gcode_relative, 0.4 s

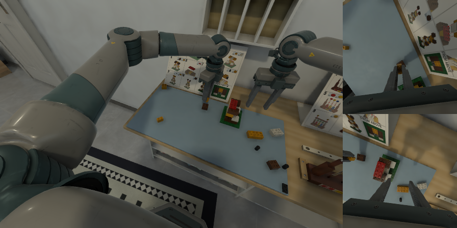R 686 -119 137, 0 1 -100, 24 -97 -1, 64. L 694 108 88, 0 0 -100, 95 -31 0, 14. Camera 127 34 578, 59 29 -75, 43 -90 0

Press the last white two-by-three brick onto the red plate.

T1 G91 G1 X-6.2 Y-85.0 Z-45.9 A-0.1 B-0.1 C12.2 S63.6
T2 G91 G1 X-14.8 Y-81.5 Z32.1 A0.3 B0.0 C11.1 S0.4
